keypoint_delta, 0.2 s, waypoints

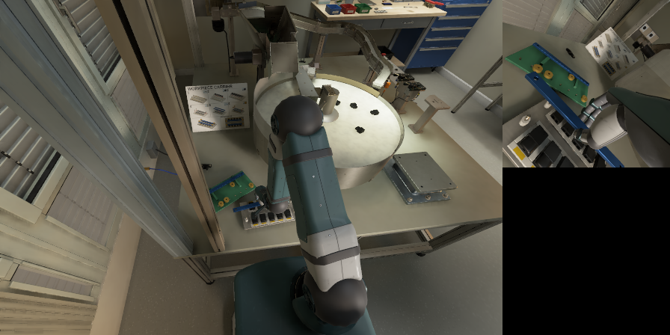R 46 823 447, 4 100 4, -32 -3 95, 12, tips 16 33 124, 24 61 125, 6 60 124. Base. Camera 919, 0 79 62, 100 0 0

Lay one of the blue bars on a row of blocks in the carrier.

R538501479494500509506501487t503523491i498487495m500489495 B500500500
